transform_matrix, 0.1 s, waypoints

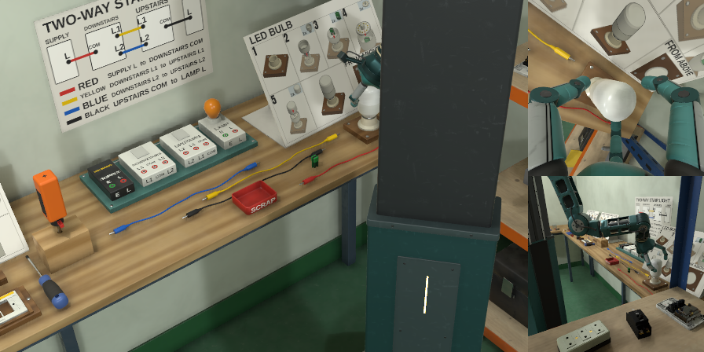R 477 210 124, 48 26 -84, 78 -57 27, 86, tips 0 -52 153, 45 26 152, -44 26 152. Base. Camera -1312 -44 1240, 76 23 -61, 25 -97 -6
matrix: 0.410 0.778 0.477 0.477 0.782 -0.568 0.255 0.210 0.470 0.268 -0.841 0.124; gripper: 0.086; thumb: 0.000 -0.052 0.153; index: 0.045 0.026 0.152; middle: -0.044 0.026 0.152
base: 0.000 0.000 0.000

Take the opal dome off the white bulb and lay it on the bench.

matrix: 0.415 0.783 0.463 0.477 0.783 -0.567 0.256 0.209 0.463 0.256 -0.849 0.120; gripper: 0.087; thumb: 0.000 -0.050 0.153; index: 0.044 0.026 0.152; middle: -0.043 0.025 0.152
